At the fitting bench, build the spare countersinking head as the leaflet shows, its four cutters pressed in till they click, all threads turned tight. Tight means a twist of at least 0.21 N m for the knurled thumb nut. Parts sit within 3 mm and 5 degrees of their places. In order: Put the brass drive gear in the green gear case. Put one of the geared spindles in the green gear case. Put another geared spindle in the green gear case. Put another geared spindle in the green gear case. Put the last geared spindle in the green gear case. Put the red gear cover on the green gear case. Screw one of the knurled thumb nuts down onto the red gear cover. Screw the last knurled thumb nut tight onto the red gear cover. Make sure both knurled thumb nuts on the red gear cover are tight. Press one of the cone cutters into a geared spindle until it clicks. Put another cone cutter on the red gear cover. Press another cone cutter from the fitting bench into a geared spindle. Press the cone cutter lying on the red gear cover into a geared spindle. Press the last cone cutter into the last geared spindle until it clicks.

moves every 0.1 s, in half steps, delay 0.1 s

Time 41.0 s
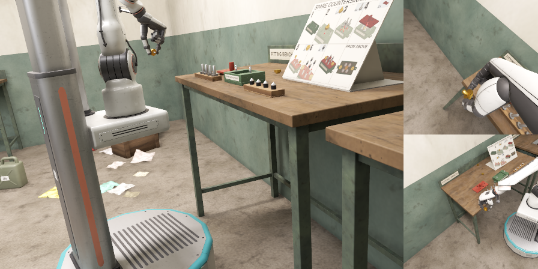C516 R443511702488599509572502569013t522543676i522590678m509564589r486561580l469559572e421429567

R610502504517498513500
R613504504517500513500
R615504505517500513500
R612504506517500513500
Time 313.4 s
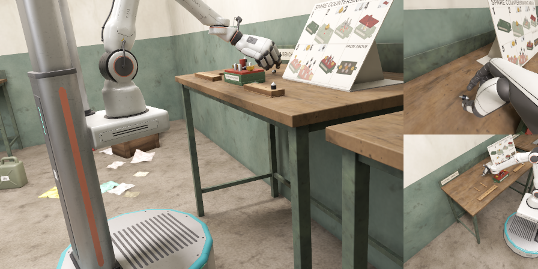C516 R574542633541581542574496433015t521541677i526592678m506562606r486557593l470556584e448435582

R508516509i501501500
R505508504
R502508501t499499500m499500500
hold
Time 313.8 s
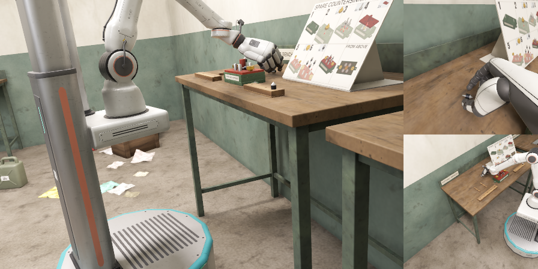C516 R576544634541581542575497433013t523542676i527592678m505562606r486557593l470556584e450436583

Rt498498500
hold
R498502499i501500500m499500500
R498498499t497497501
R498496499
Rt497497501
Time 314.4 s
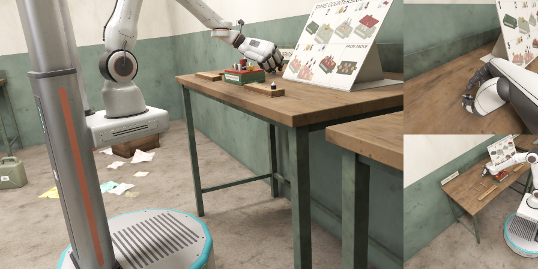C516 R576544634541581542574497433014t522541677i528592678m504562606r486557594l470556584e450436583

Rt497498500m499500500
hold
Rt498501500i499503500
Rt500505500i499500500m499500500
hold
Rt500506500i500499500m498500500
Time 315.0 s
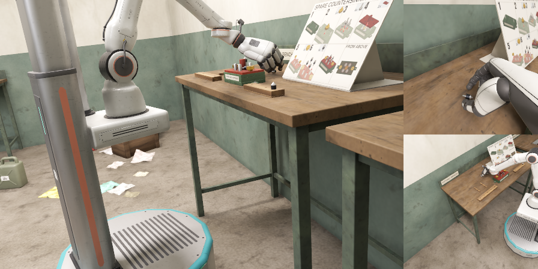C516 R576544634541581542574497433012t522544677i528592678m503562606r486557594l470556584e450436583

Rt500505500m498500500
Rt500505500i501500500
Rt499505500
Rt499505500
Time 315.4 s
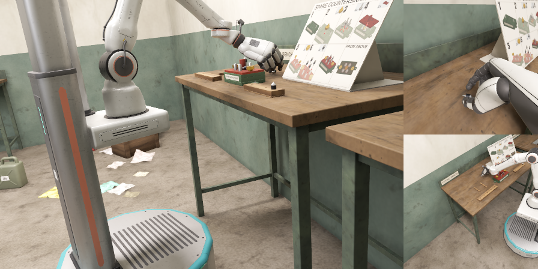C516 R576544634541581542574497433006t522549677i530592678m502562606r486557594l470556585e450436583

Rt499505500m499500500
Rt499506500
Rt499506499i499505500
Rt499506499
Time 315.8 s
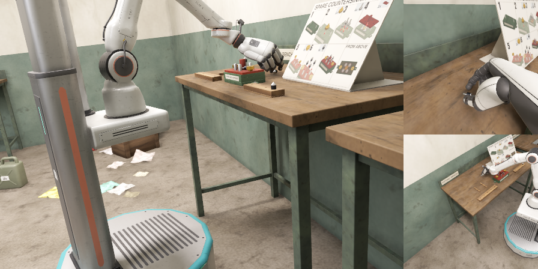C516 R576544634541581542574497433001t522555677i530592678m502562606r486557594l470556585e450436583

Rt500502499i500502500m499500499
Rt501504498i500495499m499500496r500500497l501500497
Rt501505498i500493498m499499495r500500496l501501496
Rm500499495r500500496
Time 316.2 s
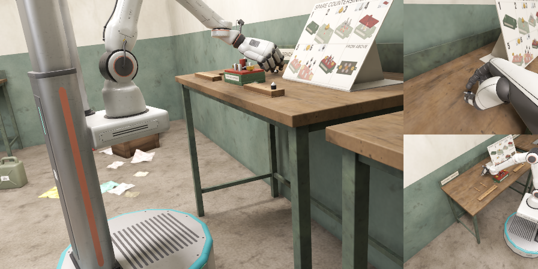C516 R576544634541581542574497433000t522561675i531591677m501561603r486558591l470556582e450436583

Rt499495502i499508501m500501502r500499503l500500503
Rt499497502i497506502m501501504l500499504
Rt499499501i496505501m502501504
Rt500502500i496501500m503500501r500500501
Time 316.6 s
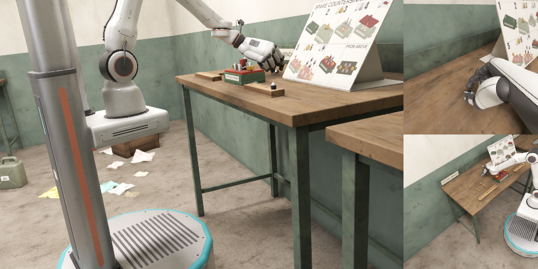C516 R576544634541581542574496433000t521559677i529598678m503561605r486557593l470555585e450436583

Ri496498500m503501501
Ri497499500
Ri497497500m502501501
Ri498496499
hold
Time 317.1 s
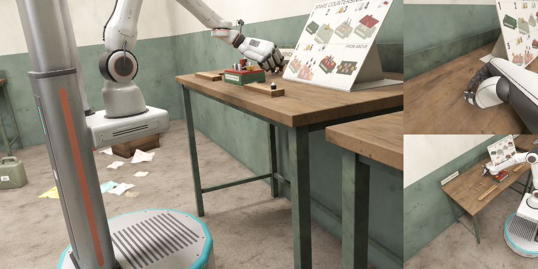C516 R576544634541581542574497433000t521560676i524598678m506561605r486557594l470555585e450436583

Ri499496500
Rt500498500
Ri500497500
Ri500495499
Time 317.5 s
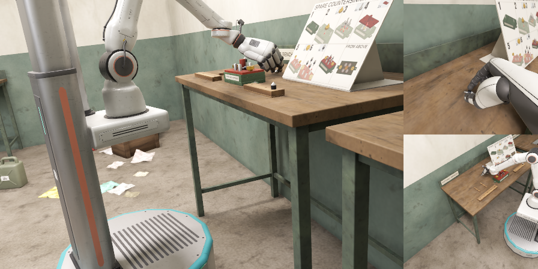C516 R576544634541581542574496433000t521559676i524594678m507562605r486557594l470555585e450436583

Rt500498500
Ri500496500m499500500
Ri500502500
Rt501504499i501499499m499500499r500500499l500500499
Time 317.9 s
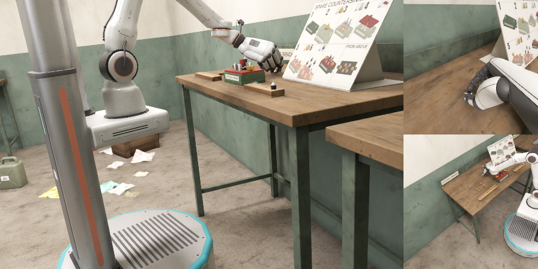C516 R576544634541581542574496433000t521557676i524591678m506561605r486557594l470555585e450436583

Rt501508498i502495498m499500495r500500496l501500496
Rt500501500i500499500m499500500r500500501l501500500
Rt500497501i499505501m500500502r500500501
Rt500500499i499501500m501500501r500501500l500501500
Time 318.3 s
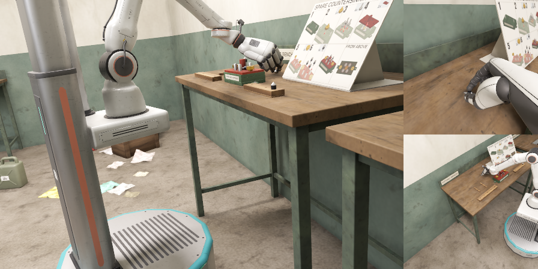C516 R576544634541581542574496433000t522559676i525591678m506561604r486557593l470555584e450436583

Rt500502499i498499499m502500496r500500496l500500496
Rt500504499i498496499r500500496l501500496
Rt500502500i499498500m501500495r500500496l501501496
Rt500501500i499500500m501500496r500500496l501501496
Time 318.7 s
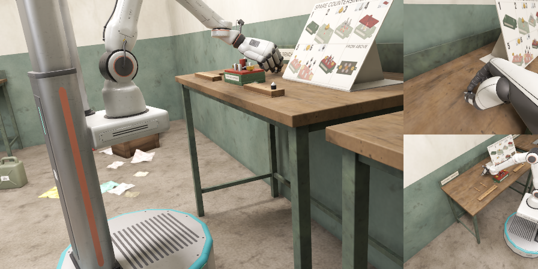C516 R576544634541581542574496433000t522560676i523590677m508562600r486557589l470556580e450436583

Rm501500496r500501496l500501497
Ri499499500m500501497l500501498
Rm500501498r499502498
hold
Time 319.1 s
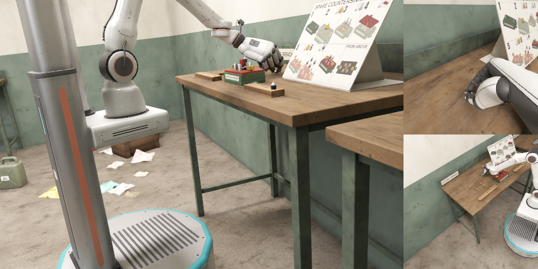C516 R576544634541581542574496433000t522561676i523591678m509562595r486558585l470558577e450436583

R498498499i500498499m501500499l500500499
R498484499t500502499i500497499r500501499
R498466499m500500499
R498450499m500500499r500501499
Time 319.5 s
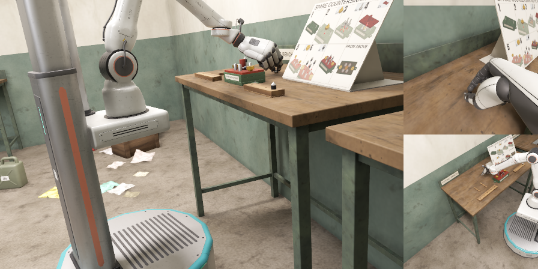C516 R576541634541581542574496433000t522562675i523589677m509562594r486559584l469558576e448435582

R497446500t500501500m500501498r500501498l501501499
R499450502t500502500i499498500m500501497r500501498l501501498
R498458499m500501497r500501497l500501498
R500472497t500494502i499504501m500499505r500498504l501498504
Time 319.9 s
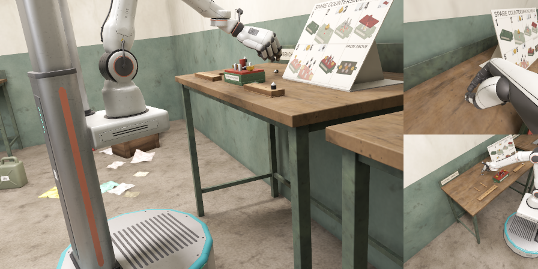C516 R576530634541581542574496433000t522564675i522587677m509563591r486560582l469559574e444433579

Rt499496502i500500501m499498514r500497512l501497511
Ri500499501
hold
R498498499i500496500l500500501
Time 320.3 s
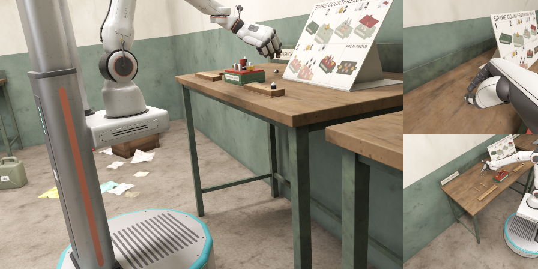C516 R576529634541581542574496433000t521560677i522587678m509561605r486557593l470556585e444433579

Ri500496500
Ri500495500
Rt500498500i500495500
Rt500487500i499502500
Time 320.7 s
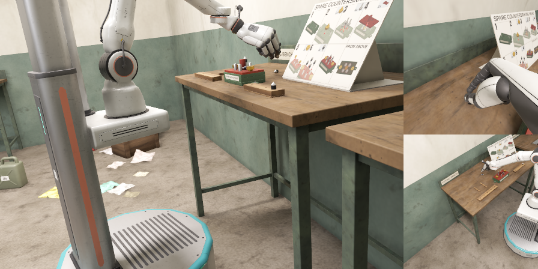C516 R576529634541581542574496433000t521560677i522582678m509561605r486557593l470555585e444433579

Rt500482500i499509500
Rt500482500i499513500
hold
hold
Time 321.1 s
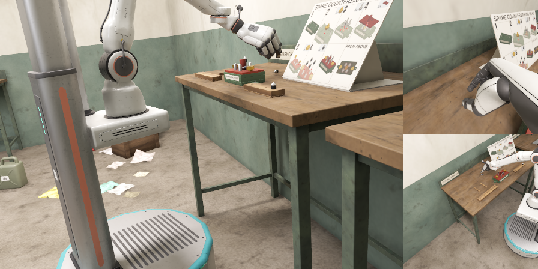C516 R576529634541581542574496433016t521540677i522592678m509562605r486557593l470555585e444433579

hold
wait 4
R496506495
R494518488
R493526482500498500500
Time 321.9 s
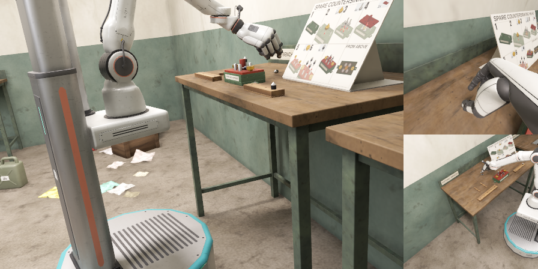C516 R576530634541581542574496433017t521539677i522594678m509562605r486557593l470555585e444433579

R493532479m499500500
R493532479500498500500i501500500
R493526482501498498500
R494516488
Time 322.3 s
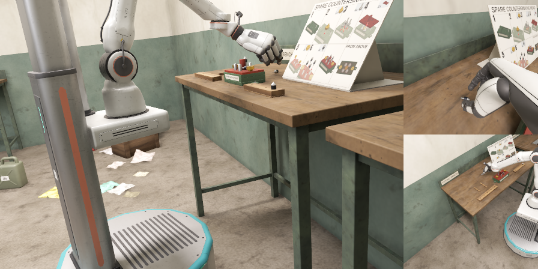C516 R575537630541581542576496435018t521539677i523594678m508562605r486557593l470555585e445433579

hold
Rm499500500
hold
hold
R504502501500496500500m499500500
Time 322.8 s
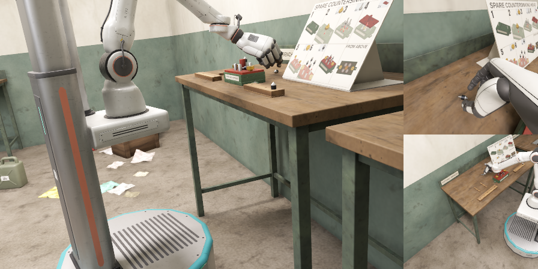C516 R574539629541581543576496435018t521538677i523593678m507562606r486557593l470555585e445433579

R510506503499492502500i500501500
R514510505499492502500m499500500
R514512508500492500500i501501500m499500500
R514514508500494500500m498500500
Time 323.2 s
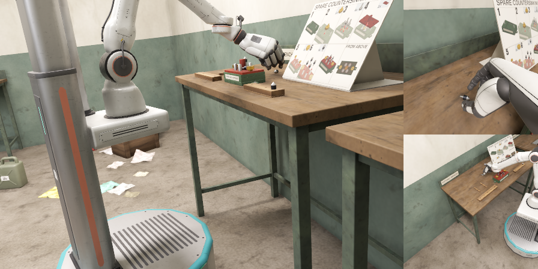C516 R577541631537581545579497439018t521538677i524594678m506562606r486557593l470555585e448434579

R509512507i501501500
R504508505
R499504502501500498500
R498498499m499500500
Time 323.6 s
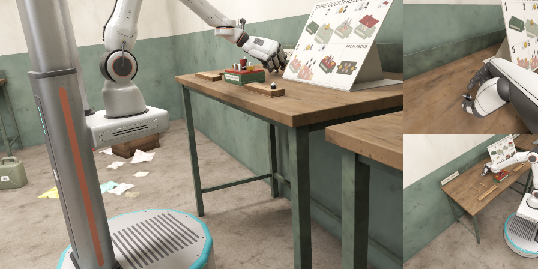C516 R578544632537581545580497440018t521538677i526594678m505562606r486557593l470555585e450435581

Ri500501500m498500500
hold
R498502499i501500500
R498506499m498500500
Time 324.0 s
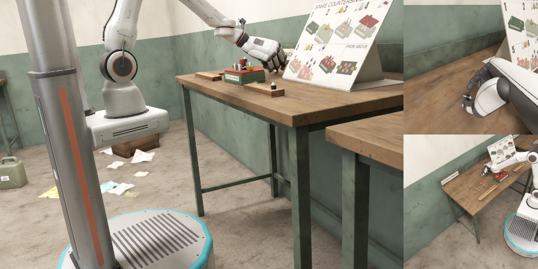C516 R578544632537581545580497440018t521538677i527594678m504562606r486557593l470555585e450435581

R498506499
Ri500501500
Ri500501500m498500500
Ri500501500
Rt499500500i501500500m498500500
R500500500496500502500m498500500
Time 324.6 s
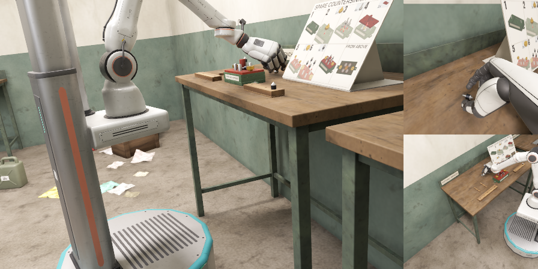C516 R578544632537581546580497440018t522539677i529594678m502562606r486557594l470555585e451435581

R502498501492500504500
R502496501488502509500
R503494502484502511500t498500500
R502494504480500513500
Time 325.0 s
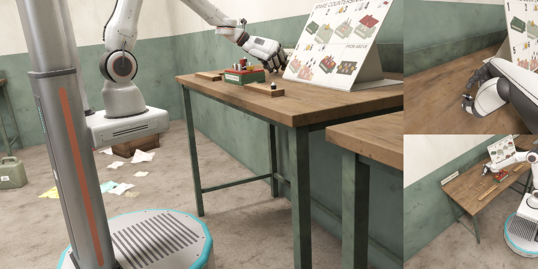C516 R578544632533585540580497440017t522539677i531594678m501562606r486557594l470555585e452436582

R502494504482500514500
R499498504486500512500t500501500
R499504502489500507500t501500500r499500500
R498506499
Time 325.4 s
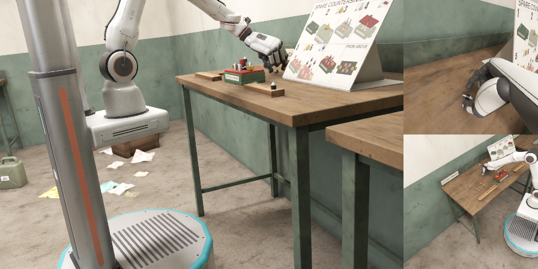C516 R579544632526592529580496440017t521540677i531594678m501562606r486557594l470555585e454438585

hold
R500506497500500500500
hold
Rt499498500
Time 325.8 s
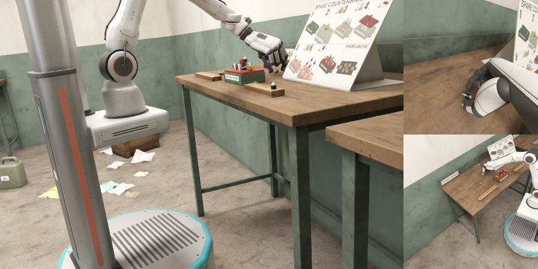C516 R578544632525593528580497440016t522540676i531594678m501562605r485557594l470555585e454438585

R501500498
R501492498
R498482499t499498501
R498476499
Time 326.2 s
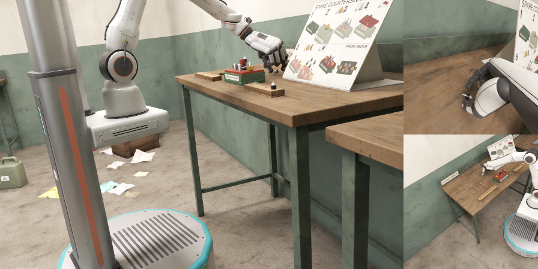C516 R579543632525593528580497440018t521538676i531594678m501562605r485557594l470555585e454438584

R498480499t500501500r499500500
hold
hold
R500498497t500497500i501501500
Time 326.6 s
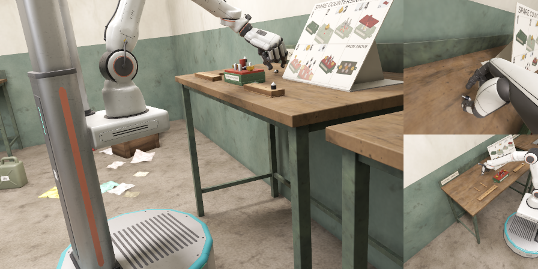C516 R579540632525593528580496440017t521539677i531594678m501561605r484557594l469556585e453437584

R496498495505500496500t500494500i501506500
R495498494509500492500i500506500
R493498489512500491500
R493498489513500490500
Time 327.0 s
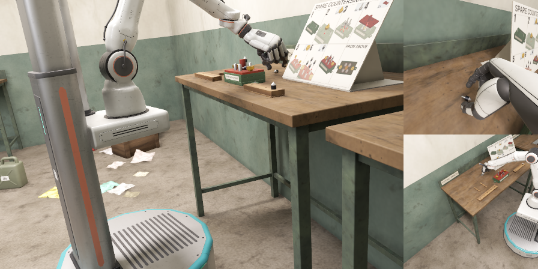C516 R578540632529590533580496440026t521533677i532600678m501562605r484557594l469556585e451436582

R493500489513500490500
R492498491513500490500
R492498491513500490500
R492500491513500490500
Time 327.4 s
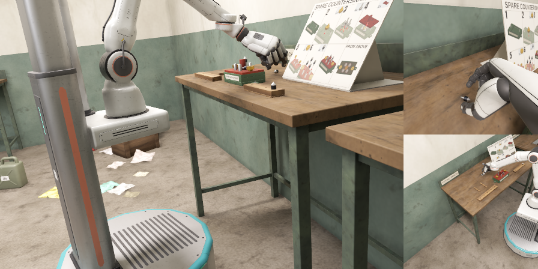C516 R577540630535584541580496440026t521533677i532600678m501562605r484557594l469556585e448434580

R493498492512500491500
R495498494511500493500
R495498496
R497500498503500500500
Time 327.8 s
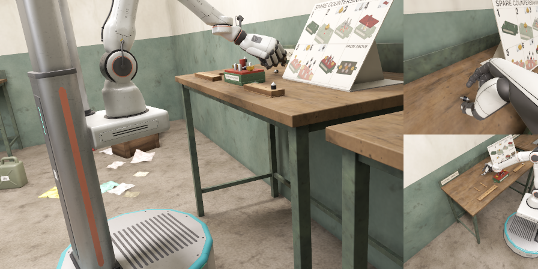C516 R576540630539579547580496440026t521533677i532600678m501562605r484557594l469555585e447434578

hold
hold
Ri497500500m498497497r500498494l501499495
Ri496500500m496499492r501498494
Ri495500500m498499491r501498494l501499495
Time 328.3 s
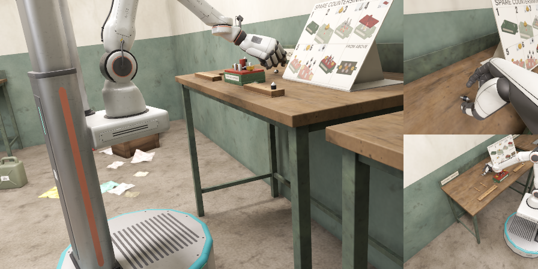C516 R576540630539579548580497440026t521533677i530600678m500560603r484556591l469555582e447434578

Ri496500500m499499491r501498495l501499496
Rm499499492r501497496
Ri498499500m500499493r501498497
Rm501500495
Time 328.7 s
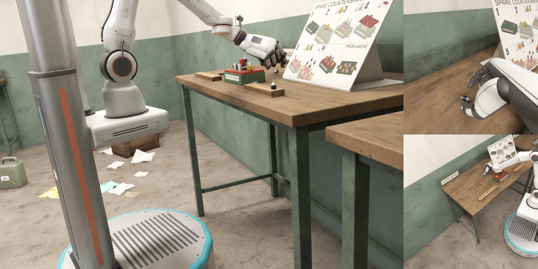C516 R576540630539579547580497440025t521533677i525601678m500557596r484555584l469554577e447434578

Ri498500500m502501496
Rm502500497r501499500
Rm502500498
Rm503499499
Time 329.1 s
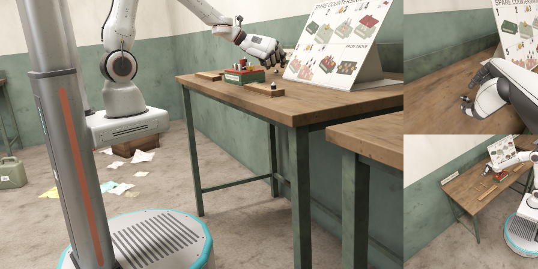C516 R576540630539579547580497440024t521533677i523600678m505557591r486553583l469554577e447434578

hold
R500500500i499500500m502500500
R501504508501506498500m502500500
R502508514501510498500
R500516513500508500500m502500500
R501520506500506500500
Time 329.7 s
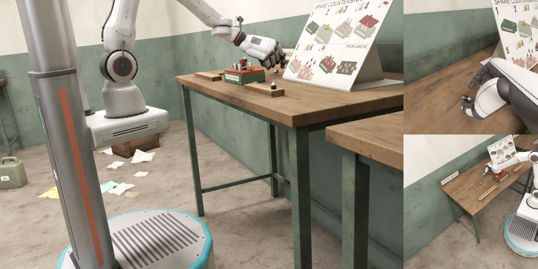C516 R577541632541579546577497437024t521533677i522600678m507557591r486553584l469554577e449435580

hold
hold
R498498499
hold
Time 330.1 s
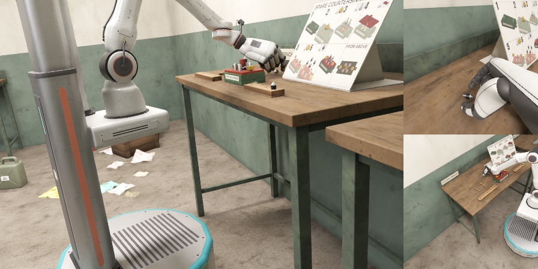C516 R577544632542579545576497435024t521533677i522600678m508557591r486553584l469554577e450435581

Rt501509500i503494500
Rt500507501i503497501
Rt500508501i503497501
Rt500509500i502496501
Rt501511499i502495500
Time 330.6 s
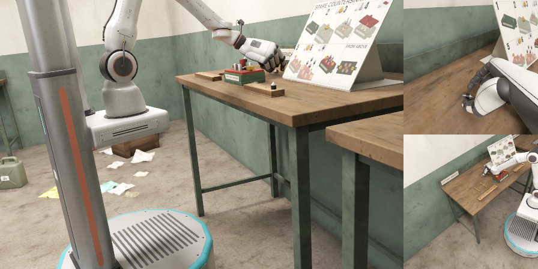C516 R577544632542579545576497435014t521541678i526597679m508557591r486553584l469554577e450435581

Rt502511499i502494500
Rt502511499i502493499
Rt502511498i502493499
Ri501493498
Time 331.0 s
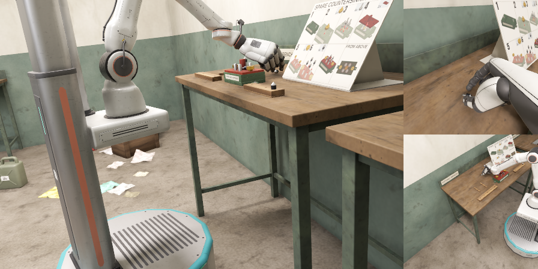C516 R577544632542579545576497435000t524555676i528588679m508557591r486553584l469554577e450435581

Ri501493498
Ri501494499
Rt499503500i501495499
Rt498504499i501495499
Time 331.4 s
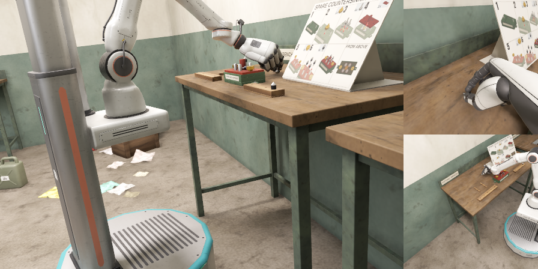C516 R577544632542578545576497435000t524560675i530581677m508557591r486553584l469554577e450435581

Ri501494498
Rt497504499
Rt501493500i499504500
Rt502494500i499504500
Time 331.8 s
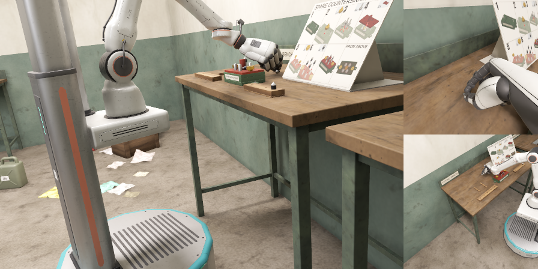C516 R577544632542578545576497435000t523561675i531578677m508557591r486553584l469554577e450435581

Rt503495500
R498498499t501491501i499504500
Rt499489502i499504500
Rt498489502i499504500
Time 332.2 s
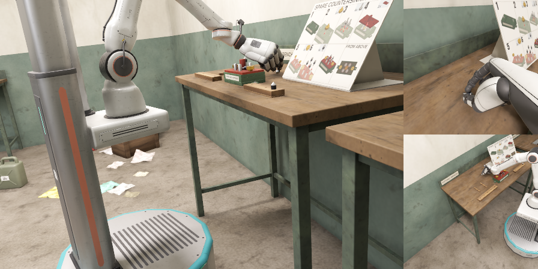C516 R577544632542579545576497435000t525552676i530583677m508557591r486553584l469554577e450435581

Rt498489501i500504500
Rt498490501i500504500
Rt498490500i500504500
Ri500506501
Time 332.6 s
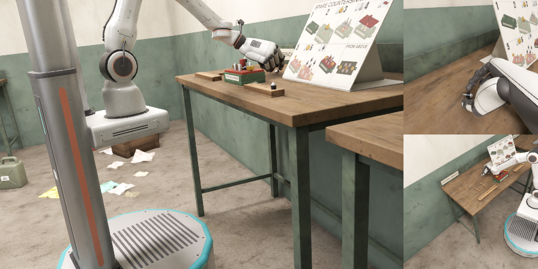C516 R577544632542579545576497435013t523538677i529588677m508557591r486553584l469554577e450435581

Rt499497499i500506501
Ri500507501
Ri501506501
Rt508505500
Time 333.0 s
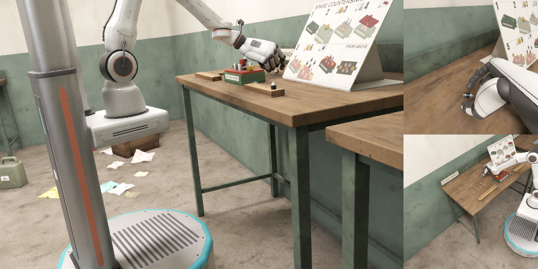C516 R577544632542579545576497435021t522534677i529596678m508557591r486553584l469554577e450435581

hold
Rt507504501
Rt506501501
Rt505499500i499500500
